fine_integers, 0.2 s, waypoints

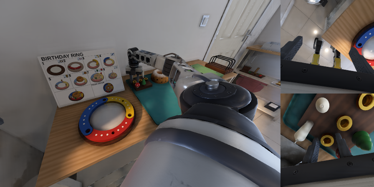R 480 -541 46, 0 0 -100, -90 -44 0, 38. L 465 91 235, 0 0 -100, 0 -100 0, 110. Base. Head -54 40. Camera 89 -69 439, 45 -62 -64, -81 -58 0
48032,-54099,4644,26668,-16594,-35,3787,46499,9105,23483,31414,5,5,11000,0,0,0,-9494,6986

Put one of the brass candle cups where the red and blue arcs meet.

48024,-54110,4657,26667,-16592,-35,1987,46491,9121,23493,31414,6,5,11000,-1,-3,-2,-9491,6986
